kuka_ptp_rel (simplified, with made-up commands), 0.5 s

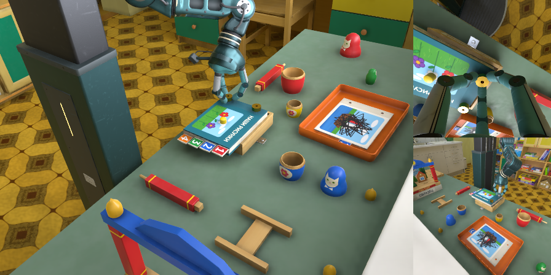R joints 48 2 77 -29 -106 -48, 207 -217 74, 0 0 -100, 100 -2 0, 20, tips 0 -18 151, 16 9 151, -16 9 152. Torso joints 837. Base. Camera -541 -765 670, 59 51 -63, 61 -79 -7

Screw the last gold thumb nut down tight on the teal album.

PTP_REL {A1 -4.23, A2 -5.56, A3 6.27, A4 -9.57, A5 13.57, A6 -22.48}
GRIP(26.1)
SET_thumb({thumb_x 0.0, thumb_y -14.1, thumb_z 4.8})
SET_index({index_x 17.1, index_y 9.6, index_z 7.6})
SET_middle({middle_x -18.2, middle_y 10.7, middle_z 7.5})
